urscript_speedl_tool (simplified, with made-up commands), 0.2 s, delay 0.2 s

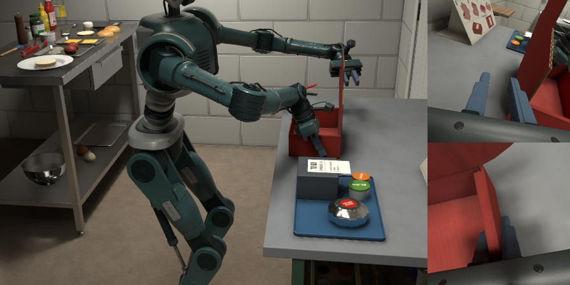R 316 735 1540, 43 90 -10, -19 -1 -98, 9. L 467 600 1821, 3 25 -97, -100 0 -3, 26. Base. Camera 757, -2 41 91, 100 4 0

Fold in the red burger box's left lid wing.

right: speedl(in_tool([0.000, 0.000, 0.000, 0.00, 0.00, 0.00]), a=5)
right: rq_move(255)
left: speedl(in_tool([-0.004, 0.100, -0.017, -0.22, 0.00, 0.05]), a=5)
left: rq_move(140)
set_base([0.000, 0.000, 0.00])
